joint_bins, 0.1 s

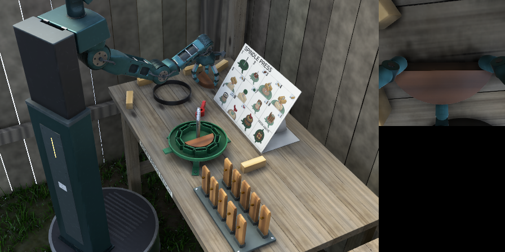R joints 15 50 59 26 -79 140, 666 -112 28, 0 0 -100, -89 -45 0, 90, tips 0 -59 153, 53 31 153, -34 19 153. Torso joints 544. Base. Camera -953 -1217 1302, 63 46 -63, 60 -80 1

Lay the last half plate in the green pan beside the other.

128 128 128 128 128 128 123 128 131 128 126 127 128 128 128 128 128 128 128 128
